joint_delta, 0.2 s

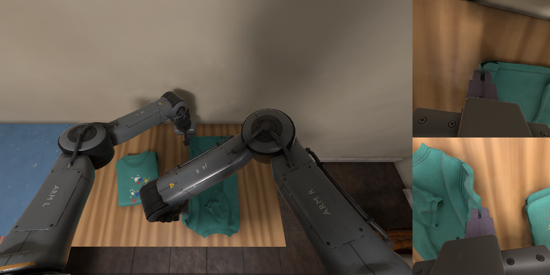R joints 85 -15 -112 104 -70 -10 29, 230 107 126, 0 0 -100, 0 100 0, 3. L joints 73 13 -101 57 -63 -4 135, 569 88 54, 4 -9 -100, 0 -100 9, 4. Torso joints 646. Base. Head 0 66. Camera 220 0 816, 41 0 -91, 0 -100 0

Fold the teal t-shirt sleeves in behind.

R484483489466515492484498 L494516504507514507489496 B500500500
